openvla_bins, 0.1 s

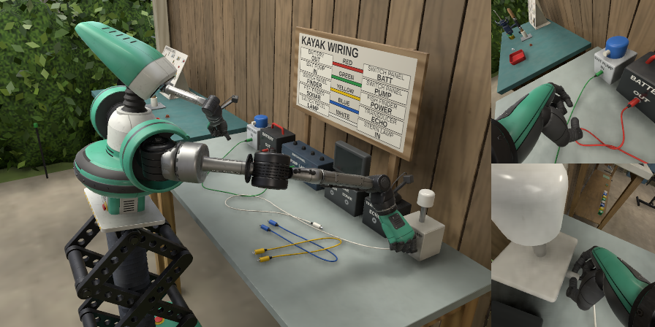R 463 249 1302, 18 72 67, 43 55 -72, 1, tips 16 35 105, 18 57 107, 6 44 63, -10 43 56, -22 42 51. L -76 -104 1881, 39 83 41, 29 31 -91, 13, tips 17 -27 106, 17 -67 108, 7 -43 74, -10 -40 66, -21 -39 60. Base. Camera 805, -1 -91 -42

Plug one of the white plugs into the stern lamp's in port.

130 128 129 129 129 129 0 128 128 128 128 128 128 128 128 128 128 128 128 128 128 128 128 128 128 128 128 128 34 128 128 128 128 128 128 128 128 128 128 128 128 128 128 128 128 128 128
